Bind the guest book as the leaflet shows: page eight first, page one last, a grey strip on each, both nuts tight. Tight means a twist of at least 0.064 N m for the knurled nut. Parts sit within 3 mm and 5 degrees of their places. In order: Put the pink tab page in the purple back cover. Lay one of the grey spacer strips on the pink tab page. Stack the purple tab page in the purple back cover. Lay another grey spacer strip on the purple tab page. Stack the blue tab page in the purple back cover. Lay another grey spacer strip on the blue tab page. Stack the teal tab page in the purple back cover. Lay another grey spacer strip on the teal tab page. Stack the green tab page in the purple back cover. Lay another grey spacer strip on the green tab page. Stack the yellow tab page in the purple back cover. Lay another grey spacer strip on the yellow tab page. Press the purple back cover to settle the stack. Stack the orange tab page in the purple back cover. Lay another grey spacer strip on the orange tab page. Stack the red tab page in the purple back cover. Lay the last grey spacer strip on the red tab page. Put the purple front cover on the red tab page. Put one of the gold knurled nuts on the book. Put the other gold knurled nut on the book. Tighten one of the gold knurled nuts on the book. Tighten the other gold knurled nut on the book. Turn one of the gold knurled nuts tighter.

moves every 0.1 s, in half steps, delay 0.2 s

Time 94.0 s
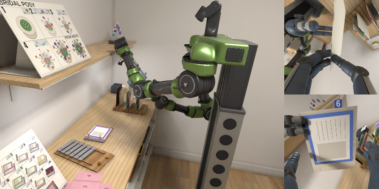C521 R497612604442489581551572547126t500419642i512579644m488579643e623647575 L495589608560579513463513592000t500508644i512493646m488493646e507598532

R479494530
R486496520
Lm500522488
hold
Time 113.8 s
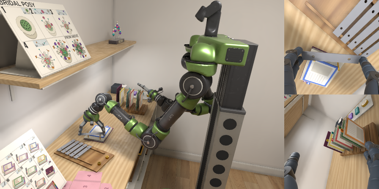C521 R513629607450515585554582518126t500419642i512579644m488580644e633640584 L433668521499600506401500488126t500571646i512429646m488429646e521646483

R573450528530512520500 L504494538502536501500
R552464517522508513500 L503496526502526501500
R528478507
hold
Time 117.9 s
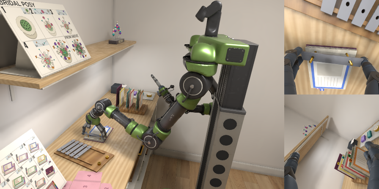C521 R531616615459483589543583535126t500419642i512579644m488580644e647630567 L433679532502600509402499522126t500573645i512428646m488428646e523646483

hold
hold
hold
hold
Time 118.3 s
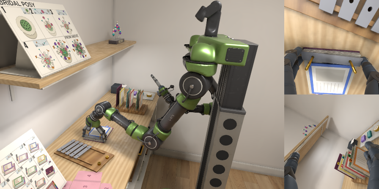C521 R531616615459483589543583535126t500419642i512579644m488580644e647630567 L433683532502600509402500522126t500572645i512428646m488428646e523647482

hold
Lt500495501i500504501m500503501
Lt500501500i500500501m500501500
Lt500502500i500499500m500499500
Lt500503500i500498500m500498500
Lt500503500i500497500m500496500
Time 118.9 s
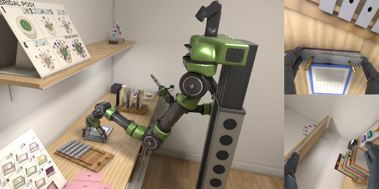C521 R531616615459483589543583535126t500419642i512579644m488580644e647630567 L433683532502600509402500522126t500574645i512427646m488427646e523647482

Lt500504498i500495498m500495498
Lt500503499m500497499
Li500498499
hold
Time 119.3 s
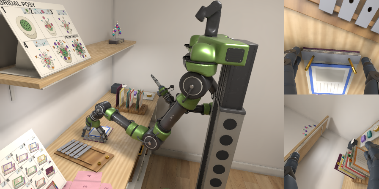C521 R531616615459483589543583535126t500419642i512579644m488580644e647630567 L433683532502600509402500522126t500578644i512423645m488423645e523647482

hold
L503494499i500501500
L503488499
L502478501
L500470500
L500470500
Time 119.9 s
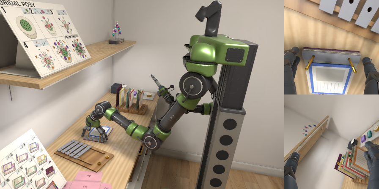C521 R531616615459483589543583535126t500419642i512579644m488580644e647630567 L434682532502600509402500522126t500579644i512423644m488422644e523647482

hold
hold
hold
hold
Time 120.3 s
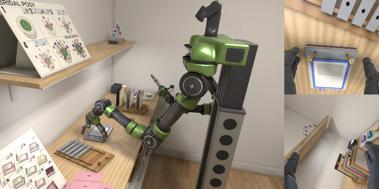C521 R531616615459483589543583535126t500419642i512579644m488580644e647630567 L433678532502600509402500522126t500579644i512423644m488422644e522646483

L503480499t500488502i500506502m500510502
L503462499t500485502i500510502m500513502
L504448502502500501500t500489501
L505446507504500500500t500488500i500513501m500512500
L510450521508502497500t500488500i500513500m500512500
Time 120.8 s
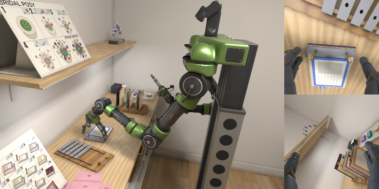C521 R531616615459483589543583535126t500419642i512579644m488580644e647630567 L433675532502600509402500522124t500570646i512427646m488430646e522646483

L515452532513502495500t500488500i500512500m500512500
L519460543518502495500t500489500i500512500m500512500
L523466552521502495500t500489500i500513500m500512500
L525474557523504494500t500488500i500512500m500512500
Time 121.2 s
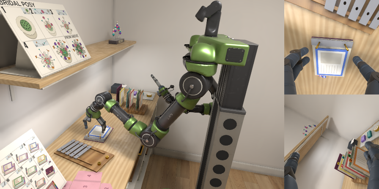C521 R531616615459483589543583535126t500419642i512579644m488580644e647630567 L434667535503599513403500522095t500556646i512443646m488444647e520645485

L527480563526504493500t500488500i500512500m500512500
L528486565528504494500t500488500i500512500m500512500
L527490567528504494500t500488500i500512500m500512500
L527492567528504494500t500488500i500512500m500512500
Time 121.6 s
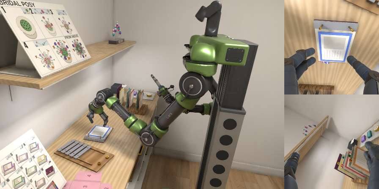C521 R531616615459483589543583535126t500419642i512579644m488580644e647630567 L438662545506596526403500524067t500542646i512457646m488458647e519644486

L528494565529504492500t500488500i500512500m500512500
L528494565529502492500t500488500i500512500m500512500
L530494566529502492500t500494500i500511500m500505500
L530494566528502494500t500496500i500505500m500505500
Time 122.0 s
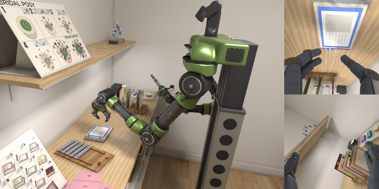C521 R531616615459483589543583535126t500419642i512579644m488580644e647630567 L443661557511591541403500526039t500527646i512471647m488472647e521644487

L530494566528504494500i500501500m500501500
L528496565528504494500t500494498i500502499m500504499
L529494568529504492500t500499500i500502500m500502500
L529494568528504494500t500496498i500503499m500503499
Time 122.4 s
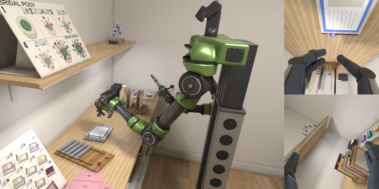C521 R531616615459483589543583535126t500419642i512579644m488580644e647630567 L448660569515583554404500528024t500520646i512480647m488479647e522645488

L530494566528502494500t500502500i500501500m500501500
L530494566528502494500
L530496566529502492500t500502501
L530494566529502492500t500501501
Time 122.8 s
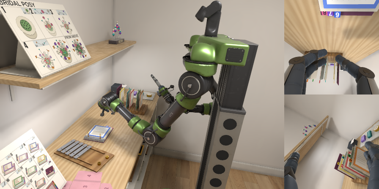C521 R531616615459483589543583535126t500419642i512579644m488580644e647630567 L452659581520572566405499530018t500517644i512482646m488482646e524645489

L531494567529502492500
L533494568528502494500
L533494568528502494500
L533494568528502494500
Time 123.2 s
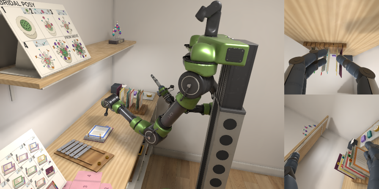C521 R531616615459483589543583535126t500419642i512579644m488580644e647630567 L457658593524559577405499531020t500519645i512482646m488482646e525645491

L533492568529500492500
L535492569529500492500
L536492567529500492500
L538492568526500493500
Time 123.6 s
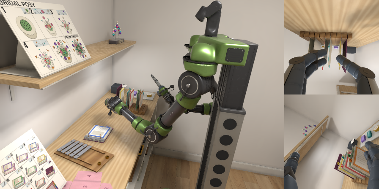C521 R531616615459483589543583535126t500419642i512579644m488580644e647630567 L463657605527545585405498532021t500519646i512482646m488482646e526645493

L537490565524498492500
L533490559521498493500
L531490551519498494500
L525492544516498495500
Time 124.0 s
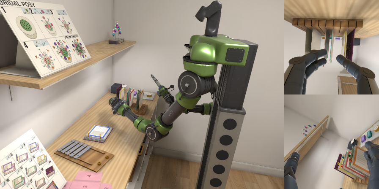C521 R531616615459483589543583535126t500419642i512579644m488580644e647630567 L469655617529530591405498531021t500519646i512482646m488482646e528644497

L524492537513498495500
L515494523
hold
L502496501503500499500
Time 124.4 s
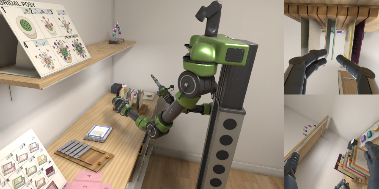C521 R531616615459483589543583535126t500419642i512579644m488580644e647630567 L473654625529520594405498530021t500519646i512482646m488482646e528642501

hold
hold
hold
L505492518t500496500i500503501m500503501
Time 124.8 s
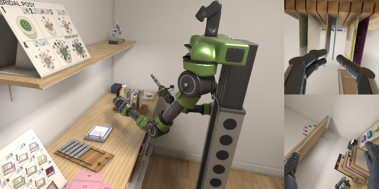C521 R531616615459483589543583535126t500419642i512579644m488580644e647630567 L474653627529518594405498530021t500519646i512482646m488482646e528642502

L508486538t500495500i500504501m500504501
L511484550501502503500t500495500i500504500m500505500
L510488547t500497499i500503499m500503499
L509492540t500491496i500508497m500508497
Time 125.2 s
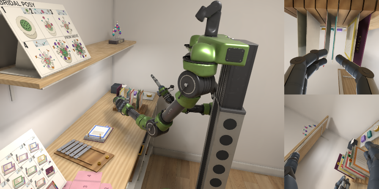C521 R531616615459483589543583535126t500419642i512579644m488580644e647630567 L474653630529517594405498530016t500517646i512483647m488484647e528641504

L507494530t500497499i500503499m500503499
L507498526t500494498i500505499m500505499
L507498521t500493497i500505498m500506498
L506498514t500504502i500498501m500497501
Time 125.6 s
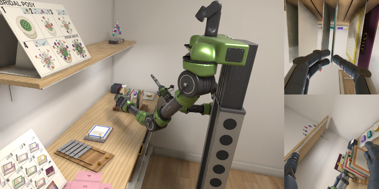C521 R531616615459483590543583535126t500419642i512579644m488580644e647630567 L476651637530518594405497531003t500510643i512489645m488490645e526637509

Lt500507503i500496502
Lt500508503i500495502m500494502
Lt500504501i500498501m500495502
Lt500501500m500494502
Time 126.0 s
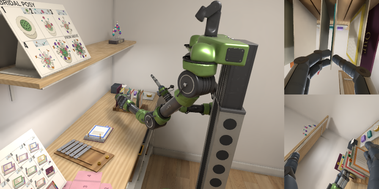C521 R531616615459483589543583535126t500419642i512579644m488580644e647630567 L476651640530518594405497531004t500512645i512489646m488491645e526635512

Lt500495500i500504500m500499502
Li500505500m500502501
L503498499t500495500i500505500m500503501
Lt500495500i500505500m500505500
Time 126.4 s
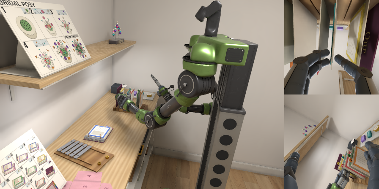C521 R531616615459483589543583535126t500419642i512579644m488580644e647630567 L476651640530518594405497531008t500514646i512488647m488489646e526635512

L501498498t500497500i500505500m500502500
L499490497t500491496i500506497m500507497
L499480497t500482490i500513493m500514493
L496466494t500475484i500518489m500520489
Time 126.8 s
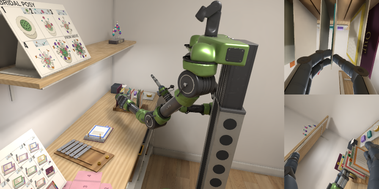C521 R531616615459483589543583535126t500419642i512579644m488580644e647630567 L477651641530518594405497531000t500510646i512493647m488492647e526635512

L495456482
L492450458i500519490
L485446432t500477486m500516492
L481450408
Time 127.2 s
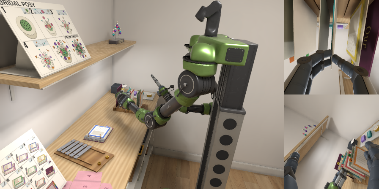C521 R531616615459483589543583535126t500419642i512579644m488580644e647630567 L476647640530518594405497531000t500507644i512494646m488495645e526635511

L477454393
L478458386500500500500
L478458386
L484456398496506503500
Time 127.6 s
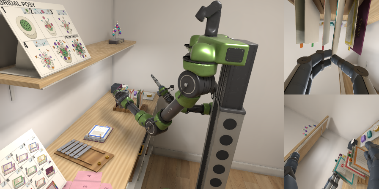C521 R531616615459483589543583535126t500419642i512579644m488580644e647630567 L473639627529518594405497530000t500507644i512494646m488495645e527641502

L492452413490514506500
L503446436483522512500
L513442460479528516500
L521440479476532517500
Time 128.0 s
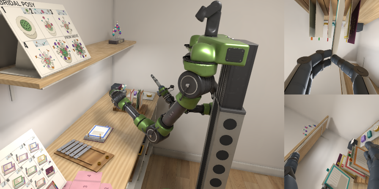C521 R531616615459483589543583535126t500419642i512579644m488580644e647630567 L470632609531520593405497532000t500507644i512494646m488495645e528645493

L527442491475534519500
L530440502475536519500
L534442508475536519500
L535440511473536518500
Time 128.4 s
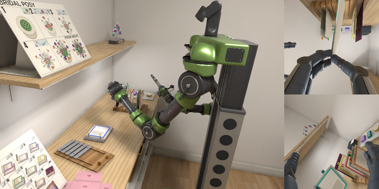C521 R531616615459483589543583535126t500419642i512579644m488580644e647630567 L472623604543536583413494549000t500507644i512494646m488495645e521641497

L537440512473534518500
L538440510473534518500
R498498495 L539440511472532520500
R475500483502498496500 L539440511471532519500
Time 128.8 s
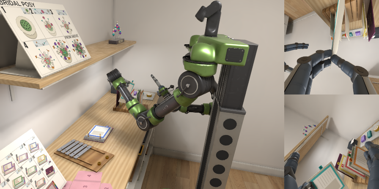C521 R531616615459483589543583535126t500419642i512579644m488580644e647630567 L478614605554552566426494566000t500507644i512494646m488495645e514631506

R448500470502494492500 L541438512471532519500
R418500455502490487500 L542438510471532517500
R399498443501488485500 L542438510471532517500
R392492435501488485500 L541438507471532517500
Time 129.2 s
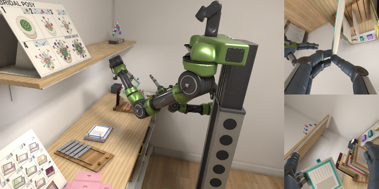C521 R527616613457484589544582536126t500419642i512579644m488580644e645633572 L485604607558568545440499580000t500507644i512494646m488495645e509619518

R393484431499488484500 L541440507473530518500
R410480439498490486500 L538446503477526515500
R430478452497492487500 L530458502482520513500
R459484471 L521472499487512507500
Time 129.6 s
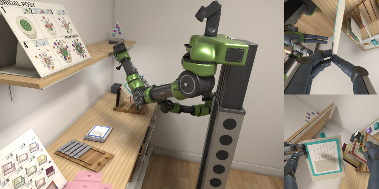C521 R510615604451487586549578539126t500419642i512579644m488580644e630643581 L491595609557579521456508589000t500507644i512494646m488495645e508604529

R483490485499496497500 L510486498494506504500
R496496494
hold
hold
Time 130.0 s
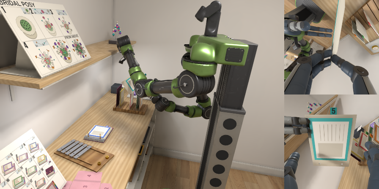C521 R500613598447491585551576540126t500419642i512579644m488580644e620648581 L495589609554584509463514592000t500507644i512494646m488495645e509596534

R490498506496504504500 Lt500478487i500520489
R479498514493510510500
R471498523489512513500
R468496529491512513500
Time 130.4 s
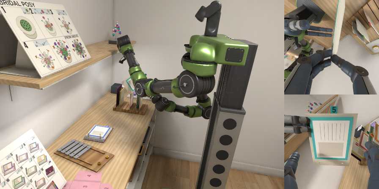C521 R500613598447491584551576540126t500419642i512579644m488580644e619648581 L495589609554584509464514592000t500507644i512494646m488495645e509596534

R471496532493508510500
R476494535
R483496534
R487496531
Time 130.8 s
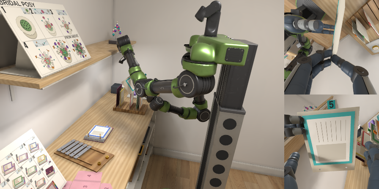C521 R494612603453492588548582532126t500419642i512579644m488580644e611652576 L495589609554584509464514592000t500507644i512494646m488495645e509596534

R490496520
hold
hold
R501498498
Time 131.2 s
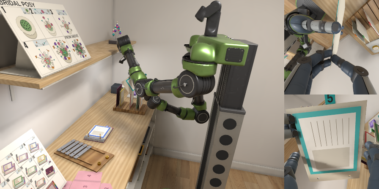C521 R491612609454493589547583531126t500419642i512579644m488580644e608653573 L495589609554584509464514592000t500507644i512494646m488495645e509596534

hold
Rt500504502i500495503m500495503
Rt500511504i500488503m500488503
Rt500511503m500491502
Rt500509502i500496501m500496501
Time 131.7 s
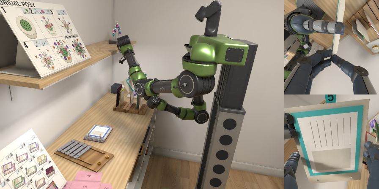C521 R491612609454493589547583531126t500421643i512577645m488578645e608653573 L495589609554584509464514592000t500507644i512494646m488495645e509596534

Rt500505502i500498501m500498501
Rt500508504i500495503m500494503
Ri500492503m500492503
hold
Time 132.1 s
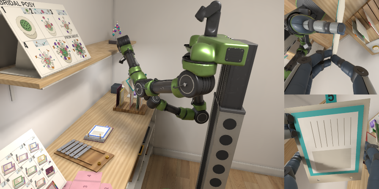C521 R491612609454493589547583531126t500426644i512573646m488573646e608653573 L495589609554584509464514592000t500507644i512494646m488495645e509596534

hold
R502496496i500494502m500494502 L500496496t500483491i500515492m500512495
R500494496 L498490495t500494498i500505498m500504499
L487472487t500501500i500499500m500499500
R498498495498500499500 L474454476502498501500t500502500i500498500m500498500
R490516488491498496500 L460456455503488504500t500502499i500497500m500498499
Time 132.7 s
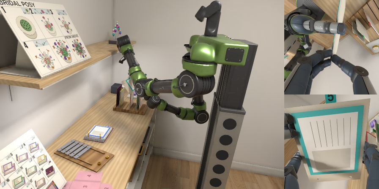C521 R491612609454493588547582531126t500426645i512572646m488572646e608653573 L495589609554584509464514592000t500507645i512494646m488495645e509596534

R477532479482496491500 L451472433504476506500t500506500i500493500m500494500
R462548468472494484500 L443498413504464509500t500515501i500485501m500485501
R455558460466492479500 L440510401506458510500t500522501i500478501m500477501
R451564455461492476500 L440520396506454510500t500527501i500473501m500472501
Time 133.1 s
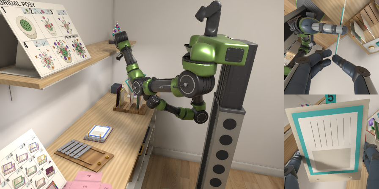C521 R489614608453497588549583528126t500426645i512572646m488572646e606653573 L489583603552585513458512590003t500511644i512491646m488491645e505594532

R450566453461492476500 L442524395505454512500t500528500i500471500m500471500
R451564455461492474500 L444528396504452511500t500528500i500471500m500471500
R452562456461492474500 L444530396504452511500t500528499i500471499m500471499
R452560456461492474500 L444532396503452508500t500524500i500472499m500476500
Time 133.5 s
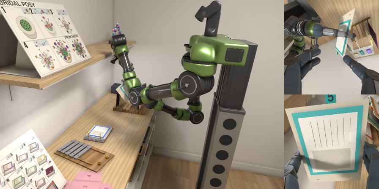C521 R481625601451522584558580513126t500426645i512572646m488572646e598655574 L478585587541586528436505577059t500539646i512463647m488463647e502606522

R452558456459492475500 L444534396503452508500t500519498i500477497m500480498
R452556458461490474500 L444536396501452507500t500514497m500486497
R452556458461490474500 L444540396499452506500
R452554461461490474500 L447546395496452504500t500504499
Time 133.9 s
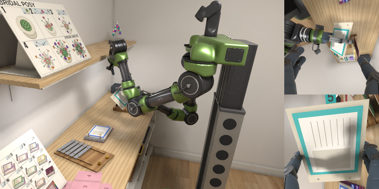C521 R472636594453547574569572498126t500426645i512572646m488572646e588656572 L468591570527588540417500555124t500571646i512428646m488431647e501617511

R452554461461492474500 L451554397493452501500
R452552461461492474500 L454562399491452500500m500499500
R452552461462492472500 L457566403490452497500
R452550458462492472500 L460572409489452495500
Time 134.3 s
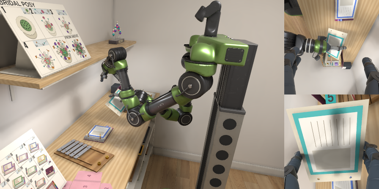C521 R464647587458569559580559488126t500426645i512572646m488572646e577656569 L458599553512589545405498530126t500579643i512423645m488423644e502626500

R452548458462492472500 L464576415487454494500
R451548455462492472500t500506501i500496501 L467582423487454491500
R451548455462492472500m500498501 L467584428486454493500
R452548454463492471500t500495498i500503499m500503499 L466586434487452491500
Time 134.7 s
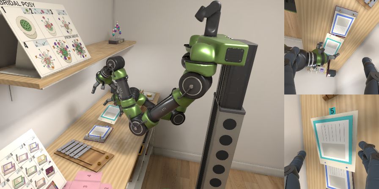C521 R456656580469586540589541480118t500433648i512567648m488568648e565655567 L450611537502591542400502502126t500579644i512422645m488422644e506634492

R453546455463494471500t500498499i500500499m500500499 L464588437486452493500
R455544455465494471500t500497498i500501498m500501498 L465592440485454490500
R457542456464494473500t500500499i500501500m500501500 L464592442484454492500
R462536463470494476500t500505501i500497501m500498501 L466594443484454492500
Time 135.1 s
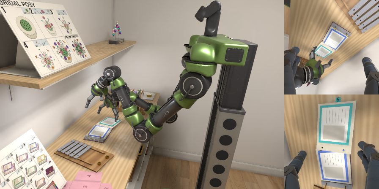C521 R447665572483597519595521477118t500432647i512567648m488568648e551651566 L444626525497594535404506474126t500579644i512422645m488422644e512640486

R470528470476494481500t500499500i500501500m500500499 L465592445486454493500
Ri500500499 L476568459489466495500
Rt500497499m500501499
R501500498497500501500 L499508493497494501500
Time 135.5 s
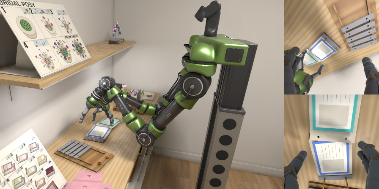C521 R441672564498600501598502479115t500434647i512566648m488566648e540646567 L438642515493597525414507449126t500579644i512422645m488422644e516643483

L503498499
hold
Rt500499500i500501500m500501500
R506502510500502500500t500491498i500510498m500509498 L496510494498494499500
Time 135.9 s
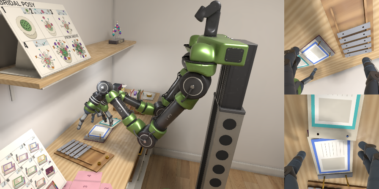C521 R440673563500600498598500479119t500431646i512567647m488568647e539646567 L436646512493597522419507442126t500579644i512422645m488422644e517644482

R513506527500506500500t500485495i500515495m500515495 L490526484496486498500
R521510544501508498500 L483546471493476496500
R522514554503510499500m500507497 L478564464489470495500
R525514557503512499500 L474574458487464494500
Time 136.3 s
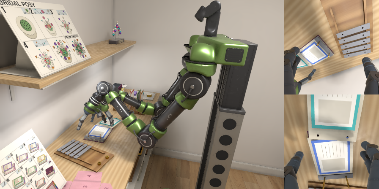C521 R441673565500600498598500478126t500423644i512575645m488575645e540646567 L435648511492598521421507439126t500579644i512422645m488422644e517644482

R524514559503512499500 L473578455487462494500
R526514560501512498500 L474578454487462494500
R525514557500512500500 L473576455487462496500
R525514553500512500500 L478568460488466496500
